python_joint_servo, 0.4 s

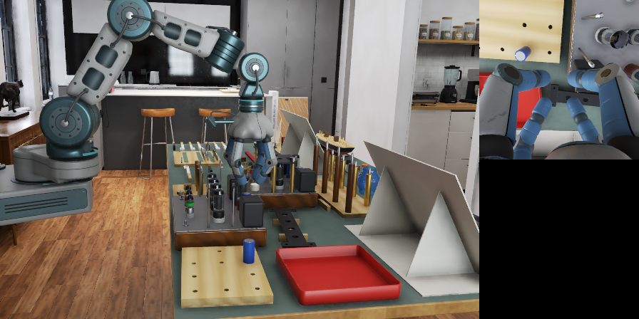R joints 76 -51 24 94 -1 62 -47, 476 -329 205, 0 0 -100, 92 40 0, 39, tips 0 -29 158, 29 0 158, 0 29 158, -28 0 157. Torso joints 592. Base. Camera -113 -1197 470, 53 82 -21, 84 -54 2
arm.servo_j([1.319, -0.894, 0.420, 1.634, -0.009, 1.086, -0.828])
arm.gripper.move(0.039)
arm.move_thumb(0.000, -0.029, 0.158)
arm.move_index(0.029, 0.000, 0.158)
arm.move_middle(0.000, 0.029, 0.158)
arm.move_ring(-0.028, 0.000, 0.157)
torso.move(0.592)
base.move(0.000, 0.000, 0.000)

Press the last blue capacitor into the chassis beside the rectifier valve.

arm.servo_j([1.410, -0.820, 0.526, 1.665, 0.002, 0.945, -0.985])
arm.move_middle(0.000, 0.028, 0.158)
